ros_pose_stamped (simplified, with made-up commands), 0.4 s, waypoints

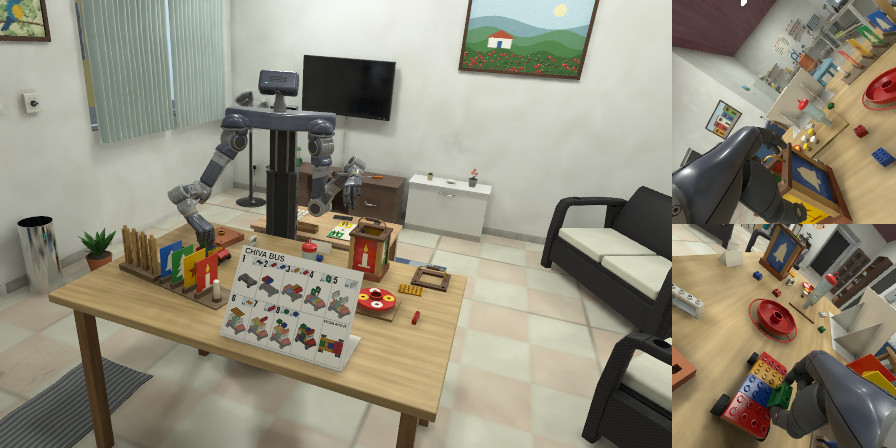R 514 -223 77, 1 0 -100, 34 94 0, 15, tips 15 26 124, 15 66 125, 6 45 63, -10 43 55, -22 42 51. L 345 372 243, 46 15 -87, -87 28 -41, 80, tips 15 1 124, 24 -94 125, 6 -94 126, -10 -40 66, -22 -39 59. Base. Camera 2254 366 906, -93 -3 -37, -5 100 6
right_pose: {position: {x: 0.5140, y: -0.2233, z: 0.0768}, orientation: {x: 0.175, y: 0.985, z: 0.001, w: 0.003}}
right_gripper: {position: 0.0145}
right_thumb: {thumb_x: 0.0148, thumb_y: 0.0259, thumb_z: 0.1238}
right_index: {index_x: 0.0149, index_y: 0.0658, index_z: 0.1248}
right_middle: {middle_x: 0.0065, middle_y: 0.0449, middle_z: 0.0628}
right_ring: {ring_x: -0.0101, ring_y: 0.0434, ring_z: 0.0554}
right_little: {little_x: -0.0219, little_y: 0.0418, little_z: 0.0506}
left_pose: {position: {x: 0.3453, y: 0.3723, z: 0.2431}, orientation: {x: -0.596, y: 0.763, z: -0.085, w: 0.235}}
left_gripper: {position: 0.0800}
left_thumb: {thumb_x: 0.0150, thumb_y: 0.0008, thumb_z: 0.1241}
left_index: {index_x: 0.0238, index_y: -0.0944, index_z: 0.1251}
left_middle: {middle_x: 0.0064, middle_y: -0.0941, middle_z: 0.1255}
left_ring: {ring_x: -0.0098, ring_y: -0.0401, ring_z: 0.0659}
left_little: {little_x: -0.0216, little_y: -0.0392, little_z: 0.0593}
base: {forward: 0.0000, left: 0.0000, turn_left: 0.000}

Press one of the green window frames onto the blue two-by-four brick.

right_pose: {position: {x: 0.5139, y: -0.2243, z: 0.0755}, orientation: {x: 0.175, y: 0.985, z: -0.001, w: -0.001}}
right_gripper: {position: 0.0181}
right_thumb: {thumb_x: 0.0147, thumb_y: 0.0225, thumb_z: 0.1239}
right_index: {index_x: 0.0148, index_y: 0.0691, index_z: 0.1250}
right_middle: {middle_x: 0.0065, middle_y: 0.0445, middle_z: 0.0632}
right_ring: {ring_x: -0.0102, ring_y: 0.0437, ring_z: 0.0552}
right_little: {little_x: -0.0215, little_y: 0.0418, little_z: 0.0506}
left_pose: {position: {x: 0.3470, y: 0.3714, z: 0.2431}, orientation: {x: -0.596, y: 0.763, z: -0.085, w: 0.235}}
left_gripper: {position: 0.0803}
left_thumb: {thumb_x: 0.0148, thumb_y: 0.0008, thumb_z: 0.1241}
left_index: {index_x: 0.0238, index_y: -0.0945, index_z: 0.1251}
left_ring: {ring_x: -0.0098, ring_y: -0.0401, ring_z: 0.0661}
left_little: {little_x: -0.0214, little_y: -0.0392, little_z: 0.0593}
base: {forward: 0.0000, left: 0.0002, turn_left: 0.000}
